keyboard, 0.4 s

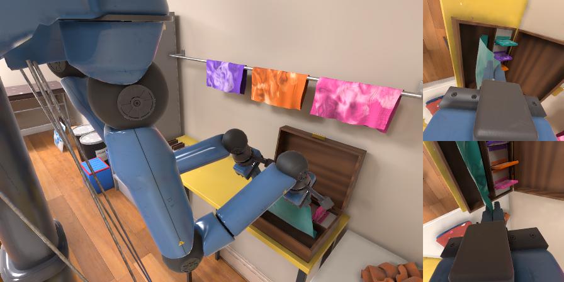R 291 498 594, 42 82 39, 60 -57 56, 6. L 166 498 730, 43 82 39, 60 -58 56, 6. Base. Camera 693, 0 44 90, 100 -1 0

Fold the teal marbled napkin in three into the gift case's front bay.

R> a19 f19 s18 x6 L> a20 f19 s18 x6
